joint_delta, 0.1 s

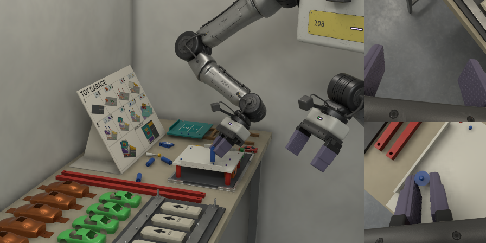R joints 36 50 -104 122 -17 -86 114, 319 -234 107, 68 -17 -71, -24 -97 0, 14. L joints 5 6 -5 125 14 -95 -8, 466 198 262, 54 -19 -82, -34 -94 0, 94. Torso joints 581. Base. Camera 1451 893 724, -62 -72 -31, -76 65 2

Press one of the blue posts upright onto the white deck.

R496496500494497501502486 B500500500
